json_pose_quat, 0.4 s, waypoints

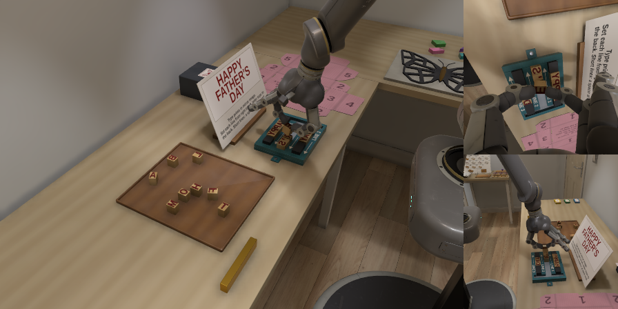R 469 -171 83, 21 -9 -97, 90 -36 23, 16, tips 0 -21 158, 30 110 169, 0 18 160, -30 106 171. Camera 294 713 697, 28 -73 -63, -93 -36 0
{"arm": {"position": [0.469, -0.171, 0.083], "rotation": [0.096, 0.822, 0.557, 0.065], "gripper": 0.016, "thumb": [0.000, -0.021, 0.158], "index": [0.030, 0.110, 0.169], "middle": [0.000, 0.018, 0.160], "ring": [-0.030, 0.106, 0.171]}}

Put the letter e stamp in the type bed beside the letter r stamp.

{"arm": {"position": [0.466, -0.209, 0.067], "rotation": [0.096, 0.755, 0.643, 0.081], "gripper": 0.001, "thumb": [0.000, -0.018, 0.157], "index": [0.030, 0.114, 0.166], "middle": [0.000, 0.013, 0.158]}}
